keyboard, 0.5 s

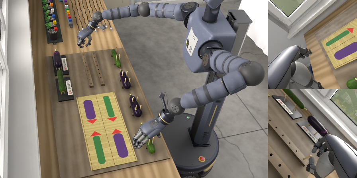R -257 1195 1639, -5 99 -10, -81 -10 -58, 5, tips 18 33 106, 18 62 108, 6 44 74, -10 40 66, -22 39 60. L 126 1069 806, 0 100 0, 94 0 34, 96, tips 15 12 123, 21 -106 124, 4 -106 125, -13 -107 122, -28 -104 102. Base. Camera 2042, 4 69 72, 100 -6 0

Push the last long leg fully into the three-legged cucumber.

R> a11 f28 s3 e2 x1
